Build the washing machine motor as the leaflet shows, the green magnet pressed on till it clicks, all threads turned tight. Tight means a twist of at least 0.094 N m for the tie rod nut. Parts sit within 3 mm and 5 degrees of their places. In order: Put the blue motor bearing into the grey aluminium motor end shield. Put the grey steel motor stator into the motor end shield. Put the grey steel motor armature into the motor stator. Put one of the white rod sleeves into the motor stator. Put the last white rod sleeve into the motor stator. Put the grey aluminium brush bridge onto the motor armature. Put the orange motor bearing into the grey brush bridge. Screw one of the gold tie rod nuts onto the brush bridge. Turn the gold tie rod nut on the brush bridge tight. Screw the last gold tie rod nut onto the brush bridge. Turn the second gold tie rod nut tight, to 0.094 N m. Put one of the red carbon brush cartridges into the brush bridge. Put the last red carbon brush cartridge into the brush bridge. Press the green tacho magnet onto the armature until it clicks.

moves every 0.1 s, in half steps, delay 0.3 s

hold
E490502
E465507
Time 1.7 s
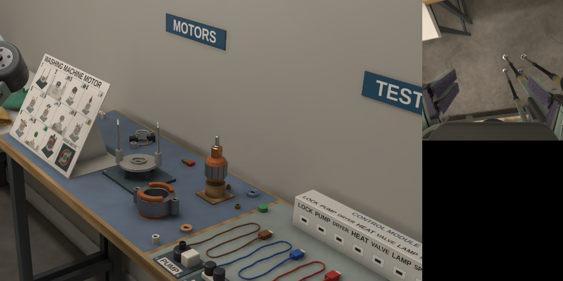C522 R311617628500600500548500412120e381598589

E433514
E409518
E403520
E421516
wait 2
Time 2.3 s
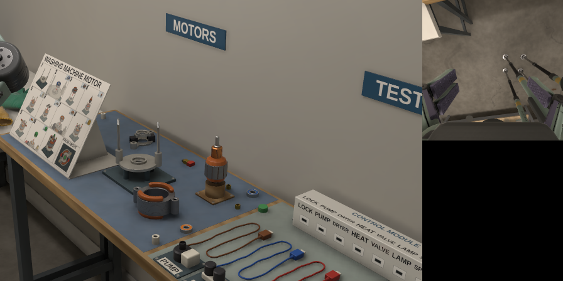C522 R311617628500600500548500412120e381598589

hold
hold
hold
hold
hold
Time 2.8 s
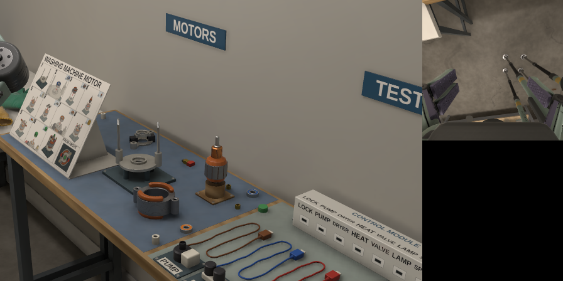C522 R311617628500600500548500412120e381598589

B502500501
B510500504
B522501509
B536501515
B547502520
B556502523
B562502526
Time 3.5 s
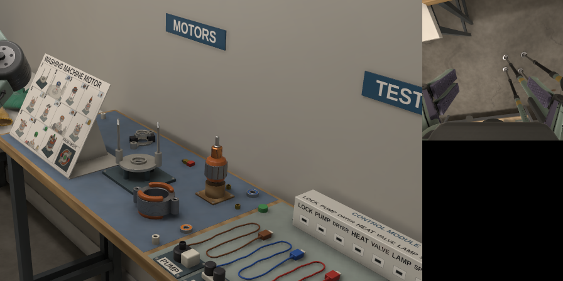C522 R314617631500600500549500413120e386598595

B565502527
B565503528
B561503526
B557503524
B549502520
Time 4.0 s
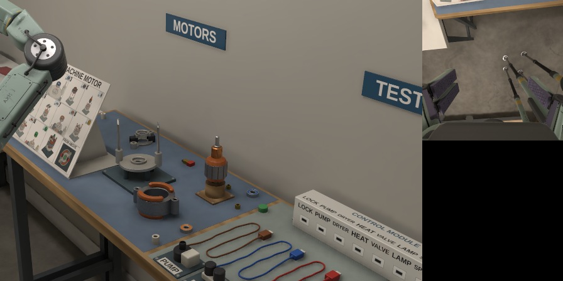C522 R329617650500600500557500418120e404598622

B537501516
B525500511
B511500505
hold
hold
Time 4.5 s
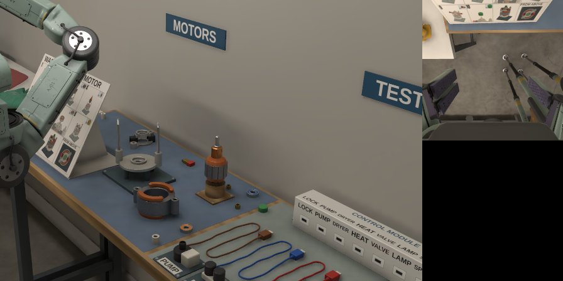C522 R340617666500600500563500422120e415598640

hold
hold
hold
hold
hold
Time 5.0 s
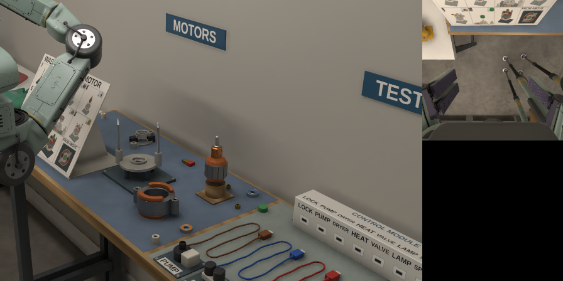C522 R340617667500600500563500423120e416598642

R520504497500506500460
R544508494500512500460
R575514490500518500460
R597516488500524500460
R614518486500530500460
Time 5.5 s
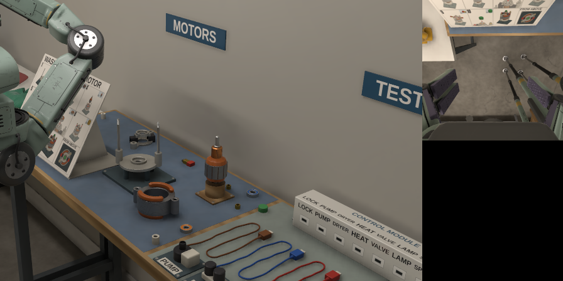C522 R344618667500600500560500420115e420599641

R623516486498532499460e587520421
R625510487498530499460e579510406
R625506487498528499500e567504400
R624502488498526499500e554502397
R627500490499526497500e542498395
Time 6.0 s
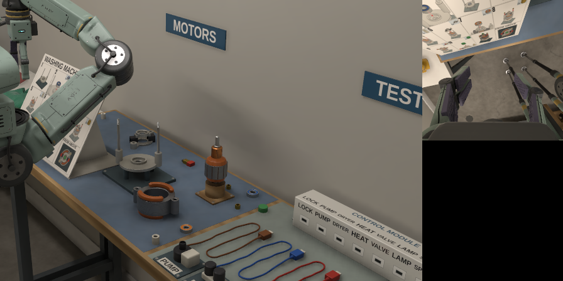C522 R374622664499600500538501407071e442605623

R629498491501526498500e531494399
R627496490501524498500e523494406
R625498489498522499500e514494414
R625500491498522499500e507494427
R625500491501520498500e502496436
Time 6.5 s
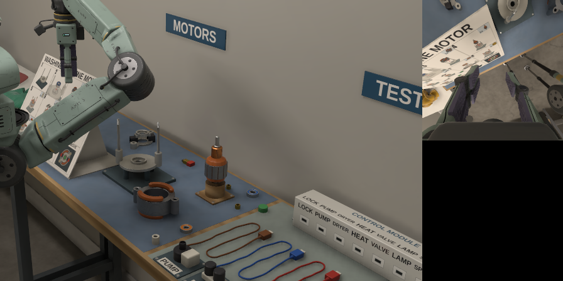C522 R407622662499600501515501401050e453605597

R626502488501520498500e502498445
R625508487499518497500e501502455
R626512485499520497500e504504463
R624516484501518498500e506510472
R625518482501518498500e508514477
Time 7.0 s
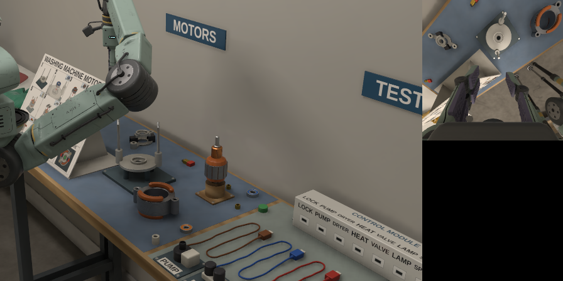C522 R440623659499600500497500400050e455604581

R619524479501518498500e508518484
R619528477499518497500
R620532473499518497500
R620534470501518498500
R614538468501520498500
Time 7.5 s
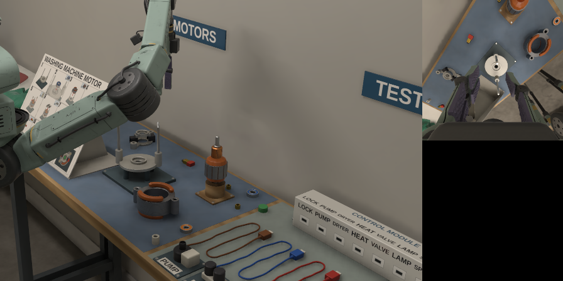C522 R472628654499600500480500402050e457609575

R614540463499522497500
R614544461499522497500
R607548459501522498500
R603558459501524498500
R596566460499524497500
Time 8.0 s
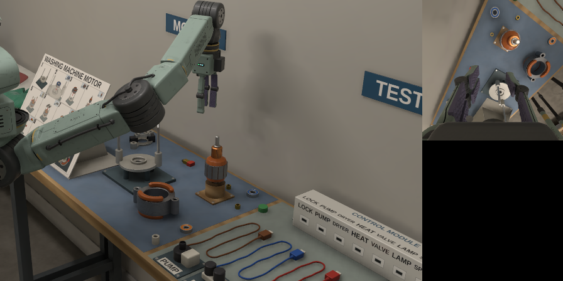C522 R500637645499600500464500407050e460614574

R587580464499524497500
R577592466499522497500
R561604474499520497500
R546612481499518497500
R528610490501512498500
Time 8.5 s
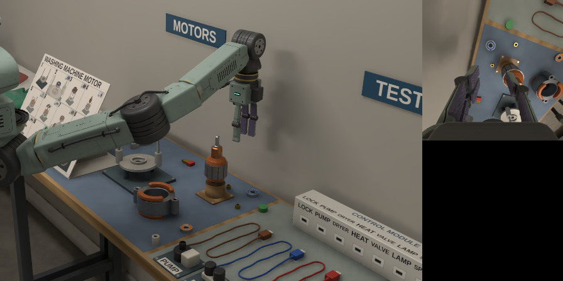C522 R527656634499600500443500418050e464624576

R515594497500508500500
R507570499500506500500
R502546501
R500522500
hold
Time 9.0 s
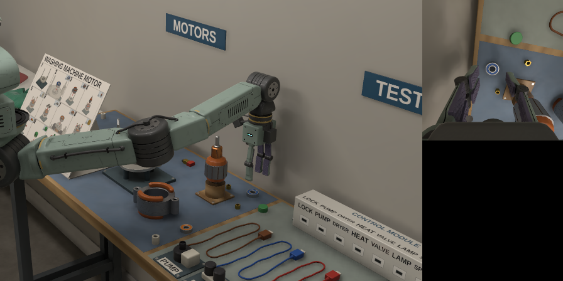C522 R534682630499600500434499425050e467637573

hold
hold
R494514503
R490530506
R491536504
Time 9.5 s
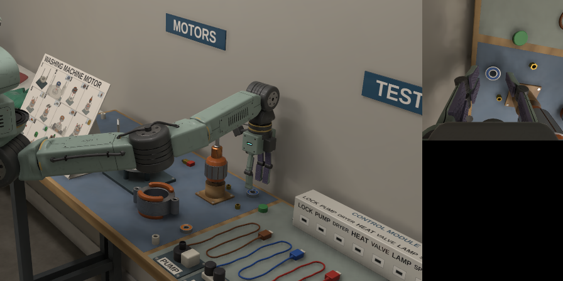C522 R534685630500600500434500425050e467638572

R497526501
R500514500501502498500
R500504500
R500500500500500500500
hold
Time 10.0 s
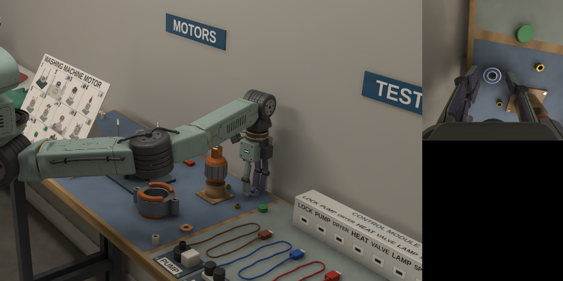C522 R533691631500600500434500425050e467641570

hold
R500500500500500500460
R500500500500500500460
R500500500500500500460
R500500500500500500460
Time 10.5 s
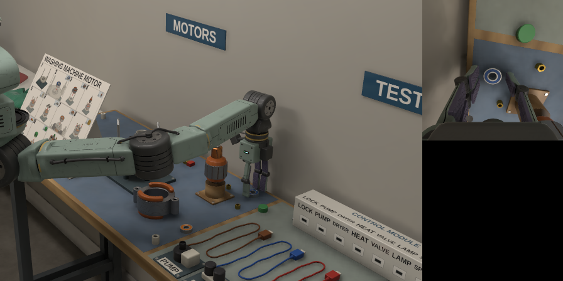C522 R533691631500600500434500425049e467641570

R500500500500500500464
hold
hold
hold
R500496500
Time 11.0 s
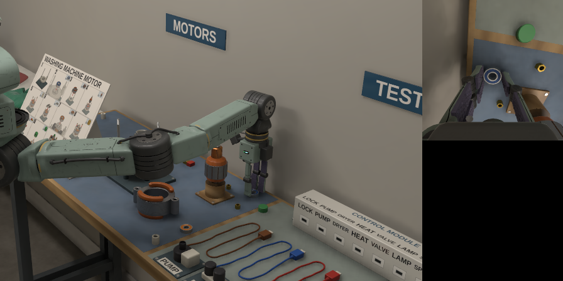C522 R533691631500600500434500425033e467641570

R499480502
R495460504
R483438520
R469424538500502500500
R453416559
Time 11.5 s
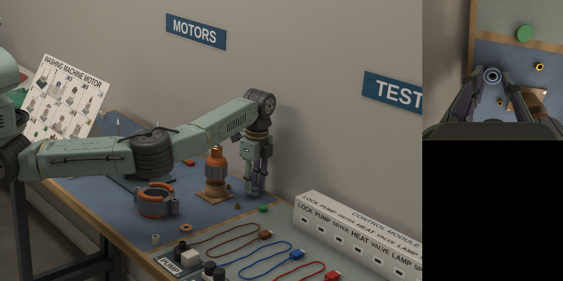C522 R533687632500600500434500425033e467639570

R441422568500502500500
R429430571500504500500
R422440567
R411454561499504502500
R398466557499504502500
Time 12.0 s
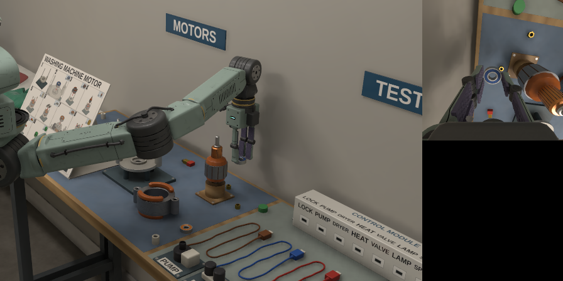C522 R519667646501600500432501426033e465629577

R390476550499506502500
R389482543501506503500
R384482540501506503500
R382484535501506503500
R383494520
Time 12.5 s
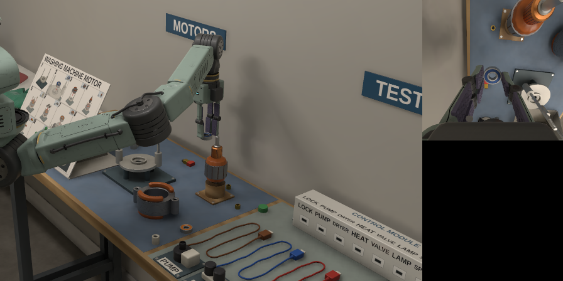C522 R496659659501600499429500429033e464624578

R384508502
R390526478502496501500
R402538459501490503500
R419548453501488503500
R439550457499488502500
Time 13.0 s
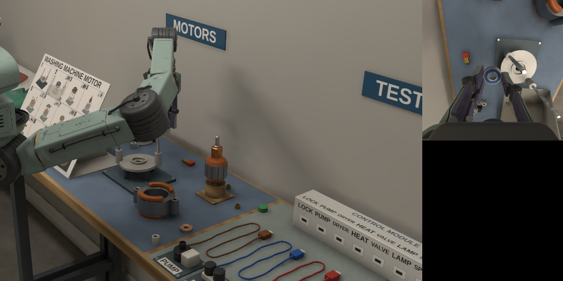C522 R465658663501600500428501431033e462620577

R467544473499492502500
R489534490
R498522499
hold
R500500500
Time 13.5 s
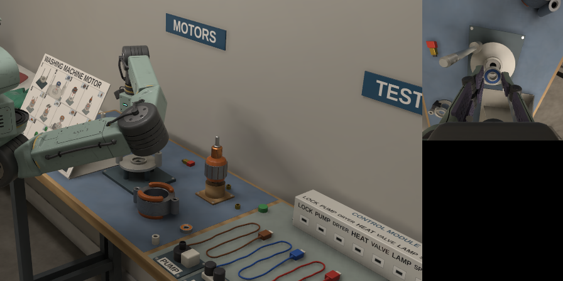C522 R449670654501600500434500425033e463625566

hold
R501502498
R504514497500498500500
R507526495
R506528497
R503522499501500503500
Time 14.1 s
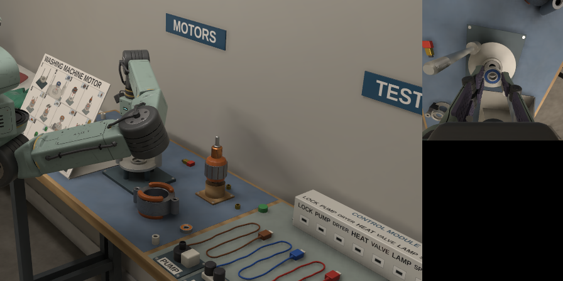C522 R449672653500600500434500425033e463627566

R500518500
R500516500500500500500
R500510500
hold
hold
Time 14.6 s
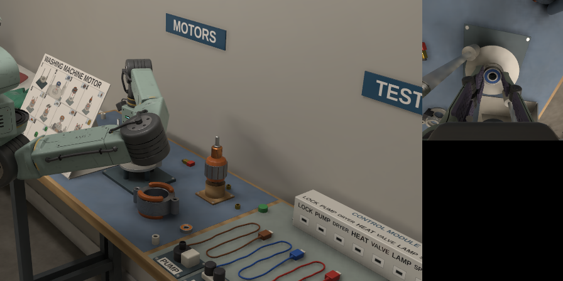C522 R450678653499600500434500425033e464630565

R500504500500500500510
hold
hold
hold
hold
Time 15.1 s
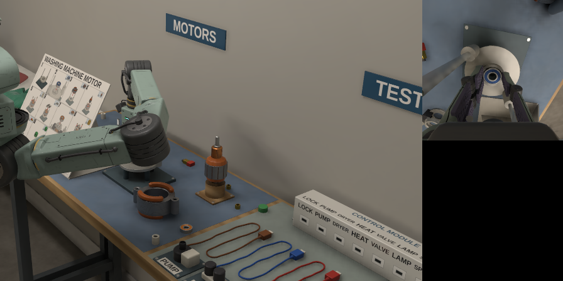C522 R450678653500600500434500424037e464630565

hold
R499486497500492500540
R498470487500480500540
R493456462500460500540e488482467
R489452435500444500540e477474440
R498456410500444500540e469484413
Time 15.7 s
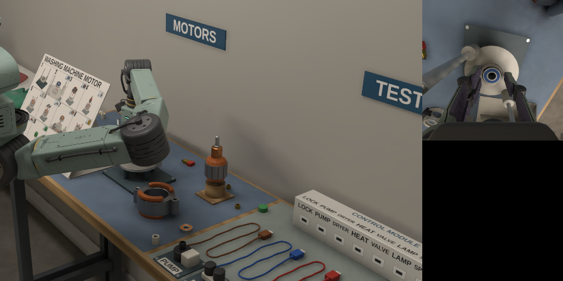C522 R450675652500600500439500420050e464629564

R511468397500458500540e457488398
R529480393499476502539e448490393
R541490393e435480396
R552504397498508499500e437494406
R555518405498520499500e446512422
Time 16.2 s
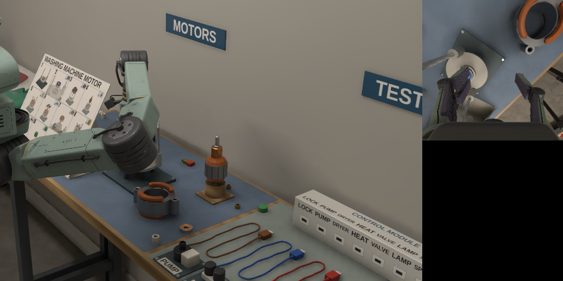C522 R450666632500600501474501403088e458626547

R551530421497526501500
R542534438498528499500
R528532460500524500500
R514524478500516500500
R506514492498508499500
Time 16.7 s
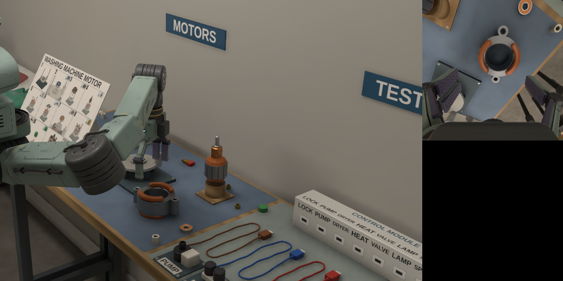C522 R464670608499600500463500407114e444627524

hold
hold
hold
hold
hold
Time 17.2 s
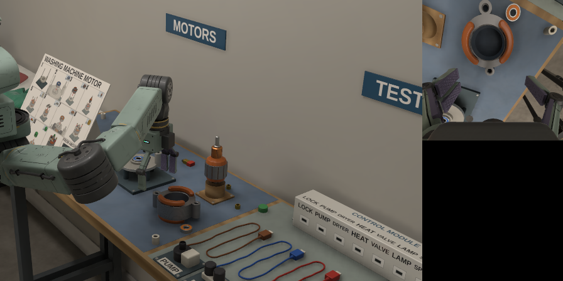C522 R467674604500600500453500412114e441630519

R515488492
R534478486
R556480480500496500500e497488501
R566492478500494500500e494474503
R552512482500494500500e495482502
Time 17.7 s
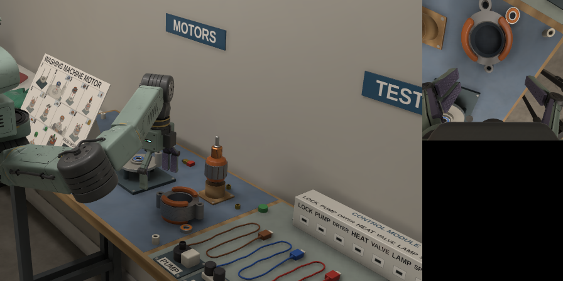C522 R470672603500600500453500412114e441629519

R530524491501494498500
R511520497
hold
hold
hold
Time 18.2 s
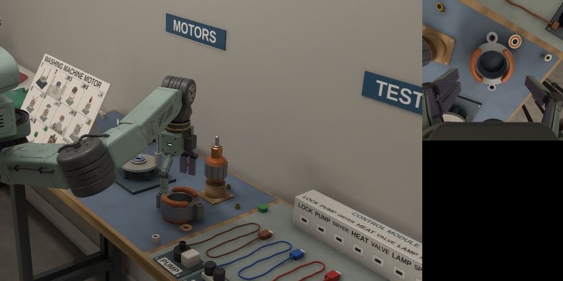C522 R481674599500600500458500409114e440627520

R508518497499502502500
R514538496
R513554498500502500500
R505556498
R500546500
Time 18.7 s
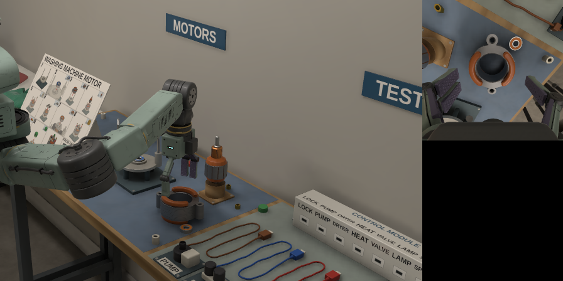C522 R482678599499600500457500410114e441629520

R498534499
R500516500
R500504500
hold
hold
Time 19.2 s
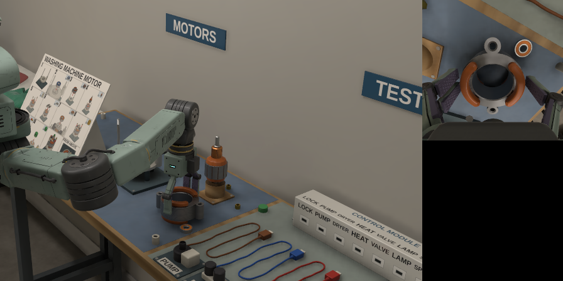C522 R483688599500600500456500410114e441634519

R500500500500500500460
R500500500500500500460
R500500500500500500460
R500500500500500500460
R500500500500500500460
R500500500500500500490
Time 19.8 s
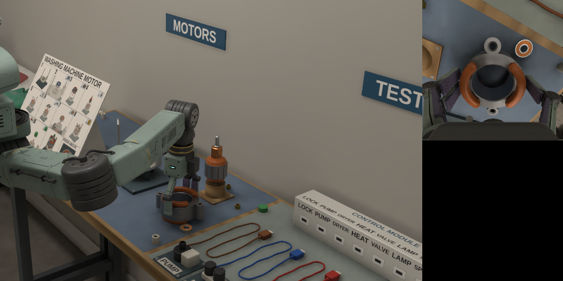C522 R483688599500600500456500410101e441634519

R500500500500500500490
R500500500500500500490
R499490502
R498472504500502500500
R490444515500506500500
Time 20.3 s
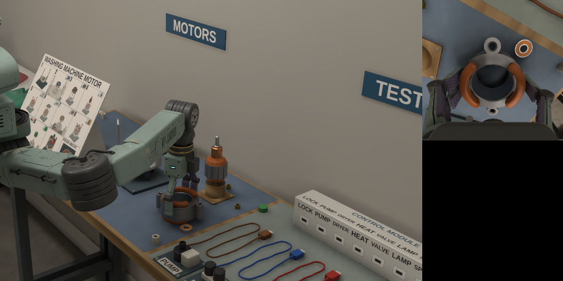C522 R483688599500600500456500410099e441634519

R478412533500512500500
R465390549501516498500
R458386559501518498500
R452390565501518498500
R450396569500514500500
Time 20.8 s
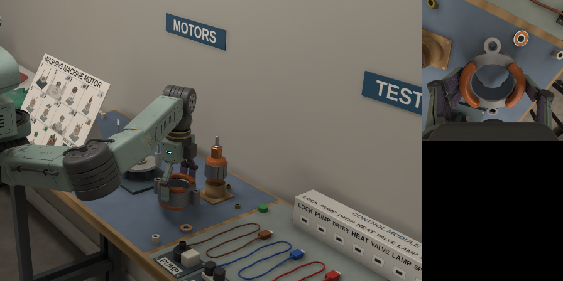C522 R479677603499600500451499413099e442629521

R451402571500508500500e522456561
R451408576500500500500e532470569
R450416587500488500500e530466579
R448428595500476500500e524460587
R447442601501462498500e523466594
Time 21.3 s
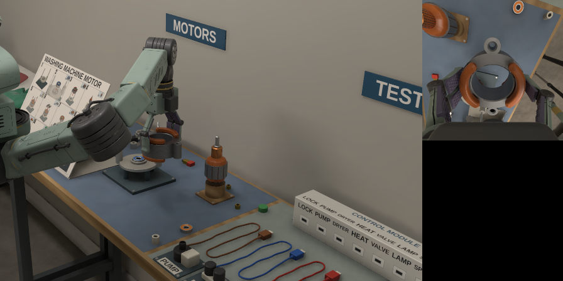C522 R466650623500600500441500419099e447612538

R449456600503452499500e526480597
R459472587502448501500e523494585
R470490566500450500500e521504568
R482504543501462498500e516510542
R492518519501482498500e511514513
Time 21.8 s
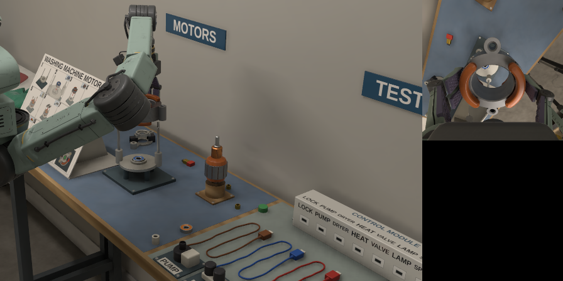C522 R452638648500600500472500404099e454606562

R499516502502494501500e506512497
R502504496e502506492
Re499498497
hold
hold
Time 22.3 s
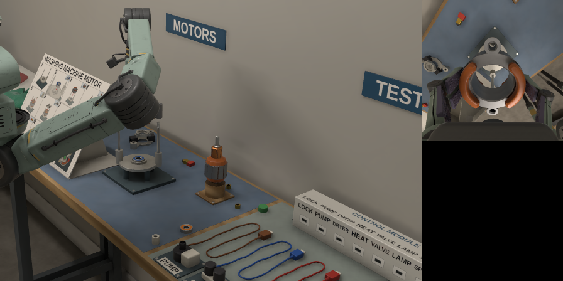C522 R450643653500600500490500400099e457609567

hold
hold
R497488496
hold
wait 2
R500500500
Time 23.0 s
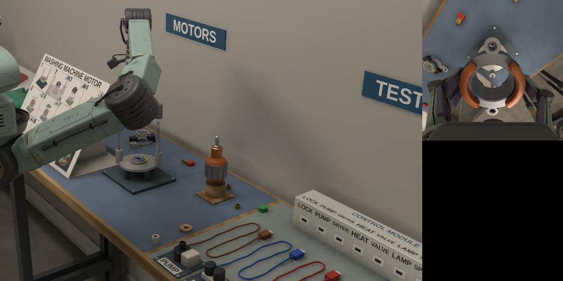C522 R450643653500600500490500401099e456609567

R499508502
R498508499498502499500
R498504499
R498502499
R498502499
hold
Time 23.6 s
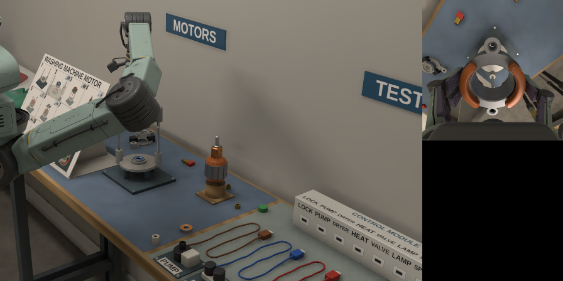C522 R450646653500600499489499401099e457610567

hold
hold
hold
R500506500
R500524500
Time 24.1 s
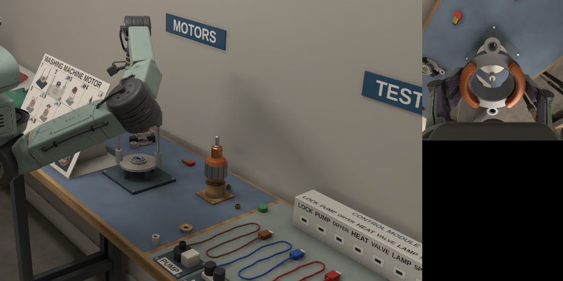C522 R450648653500600499489499401099e457611567

R499538497
R498540499
R498540499
R498538499
R498540499
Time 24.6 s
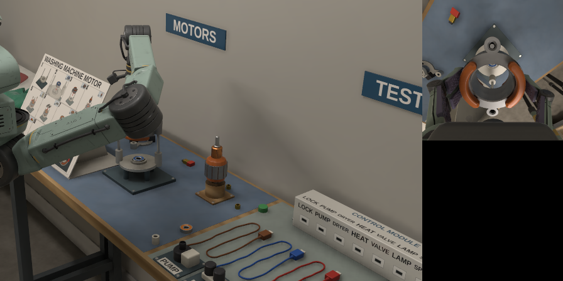C522 R450657653500600499489500401099e459615565

R498536499
R498524499e503510495
R501510498e500504496
R500498500e499498497
Re499498497
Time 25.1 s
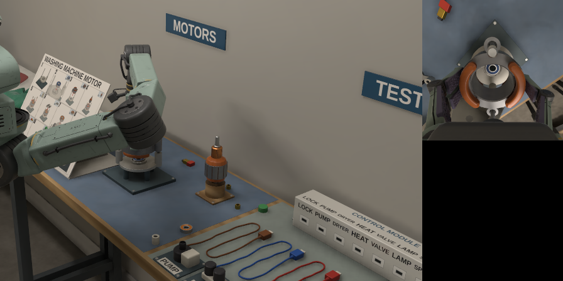C522 R450669653500600499489499401099e461620565

hold
hold
R498504499500500500511
hold
hold
hold
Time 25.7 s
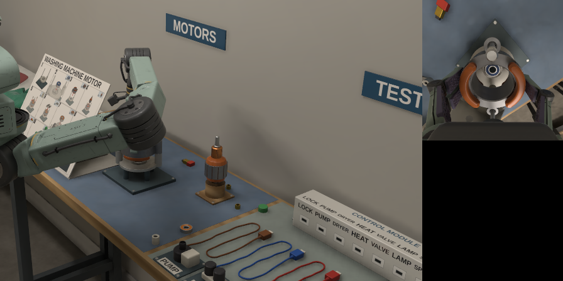C522 R450670653500600500489500401100e461620564

hold
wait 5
R502500501
hold
hold
hold
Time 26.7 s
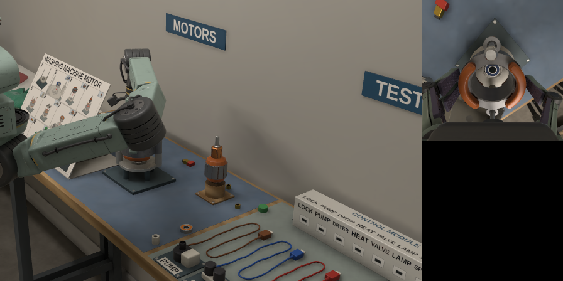C522 R450670653500600500489500401110e461620564

R500480500
R501460498
R506444497
R517440493500502500500
R544436480500506500500
R570434467500508500500
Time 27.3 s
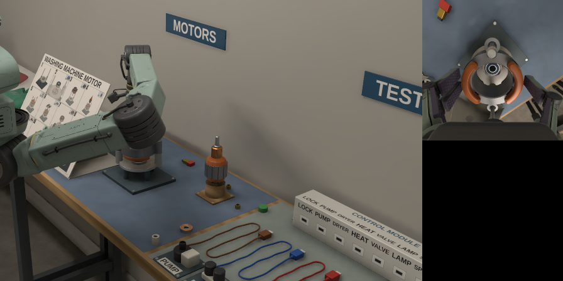C522 R450665653500600500489500401110e460618564

R589432456500510500500
R600432451500510500500
R603436450500508500500
R609440449498506499500e488480496
R611456448498500499500
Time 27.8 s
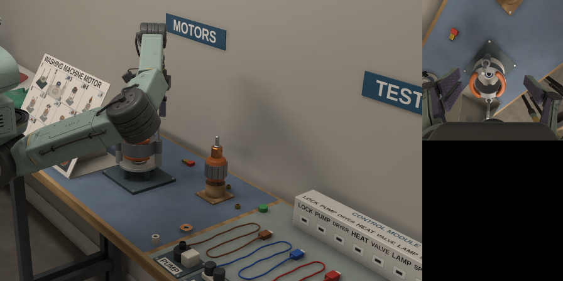C522 R466648646500600500483500401110e457614560

R616474448499492497500
R609502451499484497500
R589522461499478497500
R562532472499478497500
R534530486499484497500
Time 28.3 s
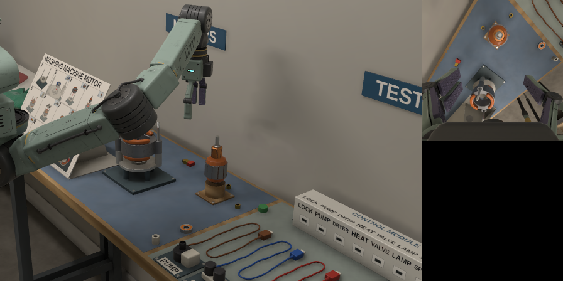C522 R495636633499600501484500401110e457613560

R516520495499490497500
hold
hold
hold
R498518504500500500460
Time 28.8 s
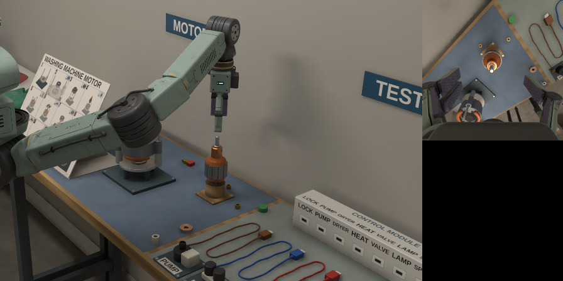C522 R506642628500600500498500400110e459617560

R497538505500500500460
R498556504499500502460
R500560500500500500460
R500562500500500500460e500516479
R500556500500502500460e494500481
